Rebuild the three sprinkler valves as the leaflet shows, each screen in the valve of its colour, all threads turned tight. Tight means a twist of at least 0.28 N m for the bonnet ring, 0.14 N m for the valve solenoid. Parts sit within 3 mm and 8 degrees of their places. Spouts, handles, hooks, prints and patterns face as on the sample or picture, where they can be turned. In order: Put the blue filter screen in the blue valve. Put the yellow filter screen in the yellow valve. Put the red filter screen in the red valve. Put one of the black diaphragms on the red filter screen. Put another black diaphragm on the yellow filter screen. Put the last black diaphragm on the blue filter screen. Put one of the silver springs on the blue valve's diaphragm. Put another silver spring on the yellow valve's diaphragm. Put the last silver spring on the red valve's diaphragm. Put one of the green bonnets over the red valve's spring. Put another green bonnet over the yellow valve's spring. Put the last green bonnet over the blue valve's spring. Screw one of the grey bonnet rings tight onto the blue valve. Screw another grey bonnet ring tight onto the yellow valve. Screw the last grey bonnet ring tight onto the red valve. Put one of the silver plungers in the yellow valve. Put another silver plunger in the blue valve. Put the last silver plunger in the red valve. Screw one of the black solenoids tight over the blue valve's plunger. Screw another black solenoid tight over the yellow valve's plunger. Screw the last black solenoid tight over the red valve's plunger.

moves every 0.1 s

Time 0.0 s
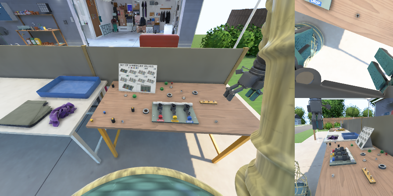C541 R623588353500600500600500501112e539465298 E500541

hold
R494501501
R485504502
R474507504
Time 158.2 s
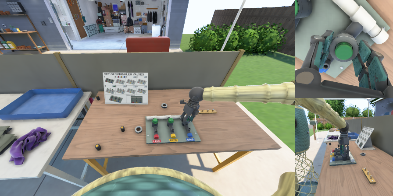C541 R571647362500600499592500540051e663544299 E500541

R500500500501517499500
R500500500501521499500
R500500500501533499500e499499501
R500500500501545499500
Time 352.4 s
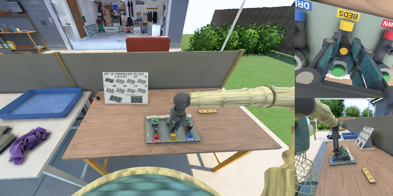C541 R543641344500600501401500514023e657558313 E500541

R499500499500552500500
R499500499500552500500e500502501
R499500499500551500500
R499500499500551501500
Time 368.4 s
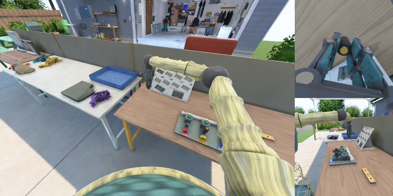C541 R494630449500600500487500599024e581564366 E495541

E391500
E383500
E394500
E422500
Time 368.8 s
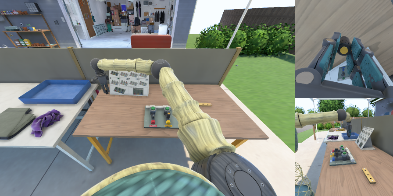C541 R395630423500600500443500582024e510564388 E468541

hold
hold
hold
hold
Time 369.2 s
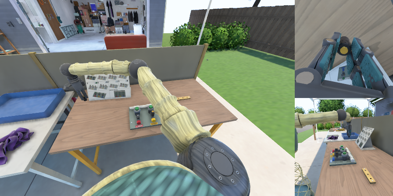C541 R367630405500600501432500573024e486564388 E459541

hold
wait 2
R509500497500490500500
R519500494499480500500
R530499492499476500500e532499512
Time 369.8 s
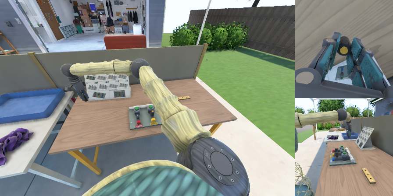C541 R371630404500600500421500562024e490563390 E459541

R537499490499475500500e540502514
R544500487500475500500e545500514
R549500486500476500500e549499513
R551500485499476499500e550500511
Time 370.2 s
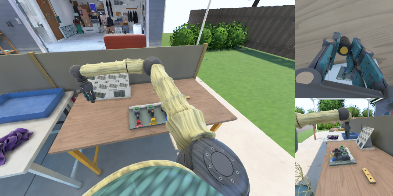C541 R389630398499600501404499529024e510563396 E459541

R551499485499476499500e550501509
R550500485499476499500e547500506
R550499485499476499500e548500504
R551499485499476499500e547501502
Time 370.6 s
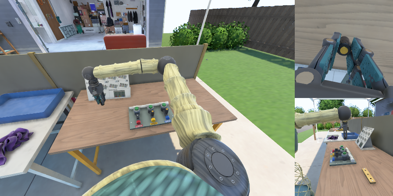C541 R411630392499600501400499493024e532563399 E459541

R551500485499476499500e547501500
R550500485499476499500e549505499
R550499485500475499500
R551500485500475499500
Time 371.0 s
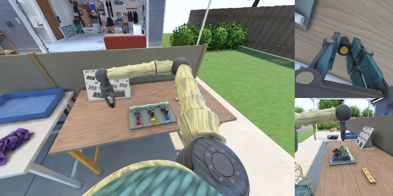C541 R433631386499600501410500457024e553565398 E459541

R551501485499476499500e550504492
R550500486499476500500e551508490
R550500486500476499500e549506488
R551499485500476499500e549504485
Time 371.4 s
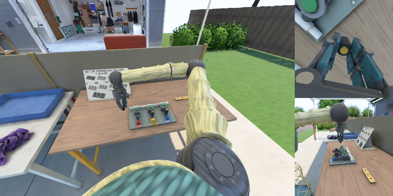C541 R453631380499600500428499431024e575567394 E459541

R550500485499476499500e550507483
R549501486499475499500e550507481
R546503487500475499500e545509480
R537505489500476499500
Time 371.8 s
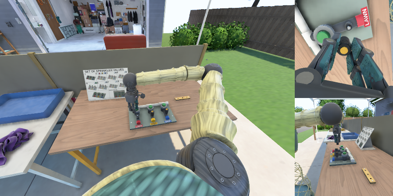C541 R477631373499600500462500407024e597570385 E459541

R528506492500478499500
R516506496500486499500
R507505498
R502503499
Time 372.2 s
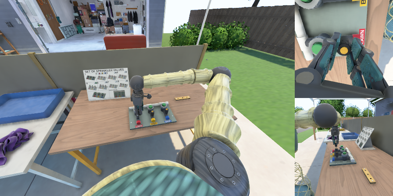C541 R485634371500600500483500401024e605572381 E459541

hold
hold
R500500500
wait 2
R499500500
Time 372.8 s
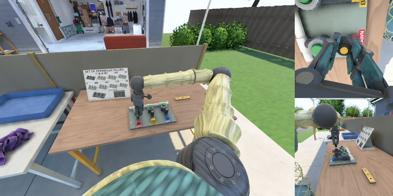C541 R485634371500600500483500401024e605572381 E459541

R496500499
R494500499
R494501499
R495501498499500501500
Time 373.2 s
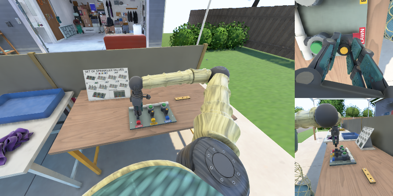C541 R483635371500600500483500402024e603572382 E459541

R495501498
R495501499
R495502499
R496503499
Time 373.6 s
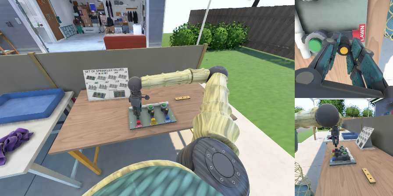C541 R481636370499600499483499402024e601571383 E459541

R498504499
R500504500
R500505500
R500505500
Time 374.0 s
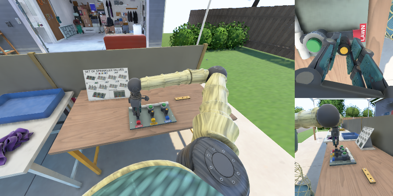C541 R481638370499600499483499402024e601572384 E459541

R500505499
R500505499
R500505499
R500504500
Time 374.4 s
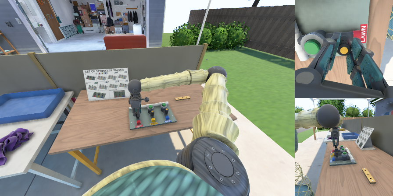C541 R481640370499600499483499401024e600572384 E459541

hold
R500500500
hold
hold
hold
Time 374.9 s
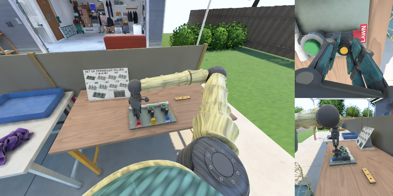C541 R481640370499600499483499402024e600572384 E459541

hold
hold
R500500500500521500500
R500501500500543500500
R500501500500551499500
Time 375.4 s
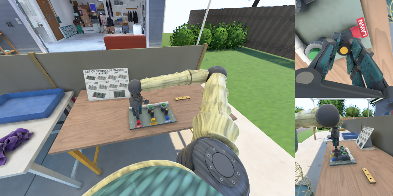C541 R481640370499600500445499417024e600572384 E459541

R500501500500550499500e500501501
R500501500500539500500
R500501500500526500500
R500501500500519500500
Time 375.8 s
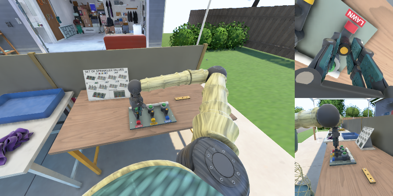C541 R481640370499600500410500456024e600572384 E459541

R500501500500517500500
R500501500500516500500
R500501500500516500500
R500501500500523500500e500504500
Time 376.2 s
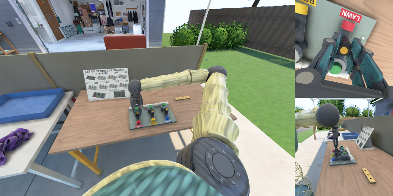C541 R481640370500600500402500481024e600571384 E459541

R499501500499537500500
R499501500499547500500
R499501499500551500500
R499501499500547500500e501501500
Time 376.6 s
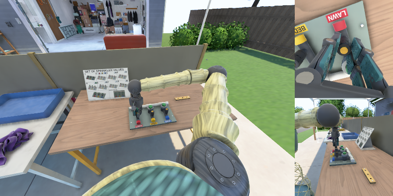C541 R481640370500600500413500548024e600571384 E459541

R499501500500534500500
R499501500500522500500
R499501500500517500500
R499501500499516500500
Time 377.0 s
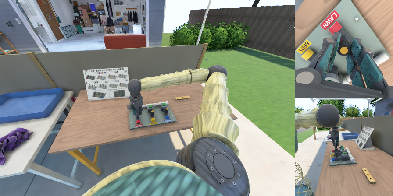C541 R481639370500600500432500573024e600571384 E459541

R499501500499516500500
R499501500500517500500e499503501
R499501500500517500500
R499501500500517500500
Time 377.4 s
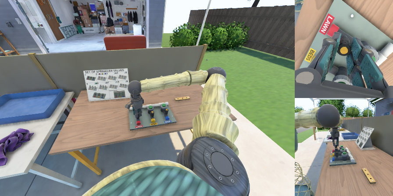C541 R481641370500600500456500590024e600573384 E459541

R499501500500516500500
R499501500499516500500
R499501500500516500500
R499501500500517500500
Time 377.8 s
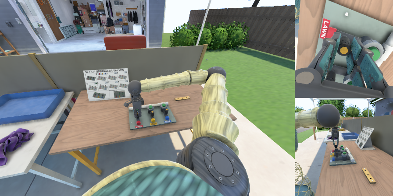C541 R481641370500600500476500597024e600573384 E459541

R499501500499523500500
R499501500499537500500e500503500
R499501500500547500500
R499501500500551500500
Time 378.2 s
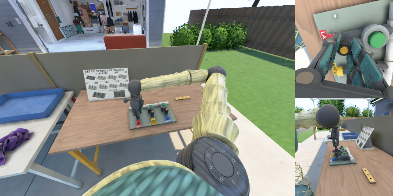C541 R481640370500600500537500593024e600572384 E459541

R499501500499551501500e501501499
R499501500499551501500
R499501500499551500500
R499501500499551500500e501500500
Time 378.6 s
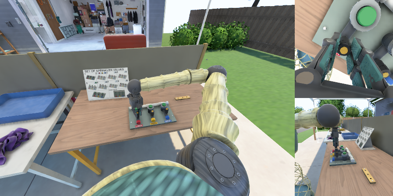C541 R481639370500600500587500549024e600571384 E459541

R499501500500549501500
R499501500500537501500
R499501501500524500500
R499501501500518500500e501503501
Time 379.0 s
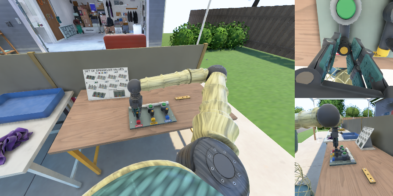C541 R481639370500600500600500492024e600571384 E459541

R500501501500517501500
R500501500500517501500
R500501500500517500500
R500501500500525500500
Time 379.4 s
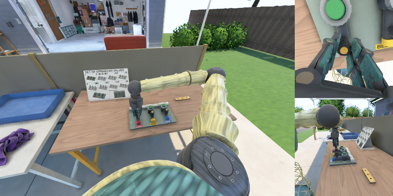C541 R481641370500600500594500465024e600574384 E459541

R499501500500539500500
R500501500500548500500e499504500
R500501500500551500500
R500501500500542500500
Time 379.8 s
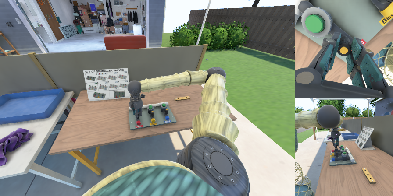C541 R481641370500600500549500413024e600574384 E459541

R500501500500521500500
R500501500500506500500
hold
hold
R500500500
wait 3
R500500500500500500500
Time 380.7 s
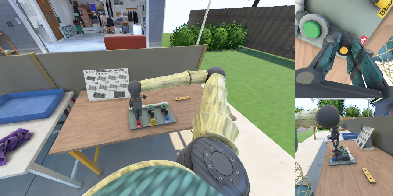C541 R481641370500600500538500408024e600573384 E459541

hold
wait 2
R500501500500498500511
R500501500500492500500
R500501500500475500500
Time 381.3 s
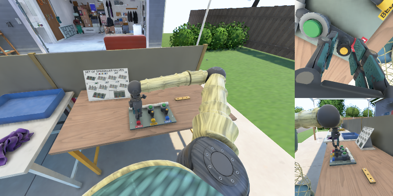C541 R481641370500600500548500412035e600573384 E459541

R500500500500458500500
R500500500500450500500e500501500
R500500500500448500500
R500500500500448500500
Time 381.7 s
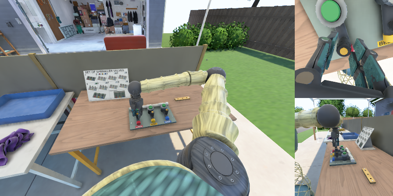C541 R481642370500600500595500468035e600574384 E459541

R499500499500448500500e501500500
R500500499500448500500
R500499500500448500500
R500499500500448500500e500501501
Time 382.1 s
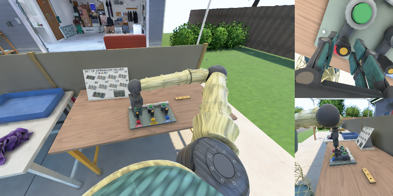C541 R481640370500600500593500536035e600571384 E459541

R500500500501449500500
R500501500501449500500
R500501499500448500500e500502500
R499500500500448500500
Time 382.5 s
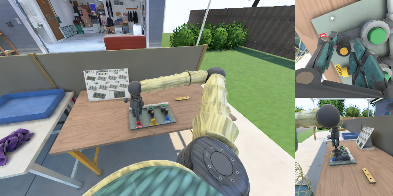C541 R481642370500600500541500591035e600574384 E459541

R500500500500448500500
R500499500500448500500
R500499499500448500500e501502500
R500500500500448500500
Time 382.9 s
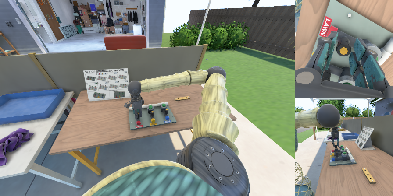C541 R481642370500600499455500589035e600573384 E459541

R500501500500449500500
R499500500501449501500
R499499499501448501500e502501499
R500499499500448500500
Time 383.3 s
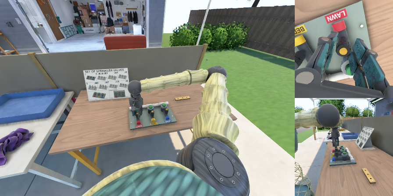C541 R481641370499600500409499541035e600572384 E459541

R501500500500448500500
R500500501500448500500e501500500
R500500500501448500500
R500500500501449500500
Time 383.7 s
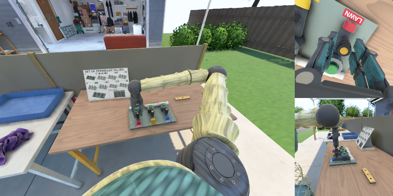C541 R481640370500600500407499464035e600572384 E459541

R500500500500449500500e501502500
R499500499500448500500
R500500499500448500500
R500499500501448500500
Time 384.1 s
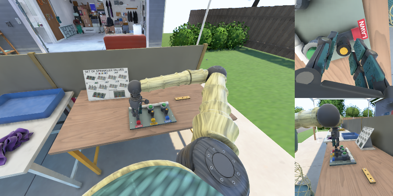C541 R481641370500600500468500405035e600572384 E459541

R500500500500461500500e501502500
R500500500500480500485
R500500500500506500500
R499499500500532500500
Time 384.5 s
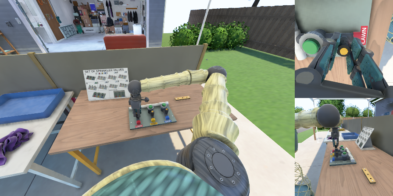C541 R481641370500600500488500401024e600572384 E459541

R499500500500546500500
R499500500500550500500e500502501
R500500500500551500495
R500500500500550500500
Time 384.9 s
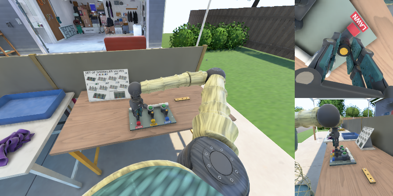C541 R481644370500600500419500441023e600575384 E459541

R499500500500548500500
R499500500500536500500e501502500
R499500500500524500500
R500500500500518500500
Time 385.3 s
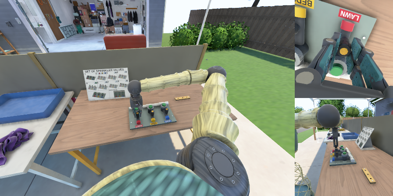C541 R481641370500600500401500483023e600572384 E459541

R500500500500517500500
R500500500500517500500
R499500500500516500500
R499500500500524500500
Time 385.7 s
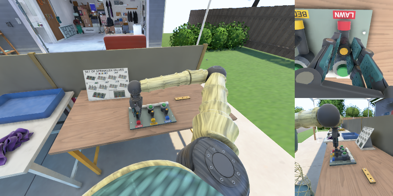C541 R481641370500600500401500513023e600572384 E459541

R500500500499538500500e500503500
R500500500499547500500
R500500500500549500500
R500500500500549500500
